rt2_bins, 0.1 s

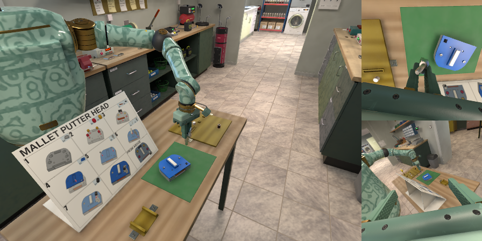R 347 -283 432, 23 94 -26, 95 -28 -14, 110. L 439 432 104, 2 -6 -100, 9 -99 6, 12. Base. Camera 939 -11 622, -64 53 -56, 65 76 -1

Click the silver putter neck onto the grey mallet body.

0 128 128 128 128 128 128 0 140 117 125 128 126 124 241 128 128 128
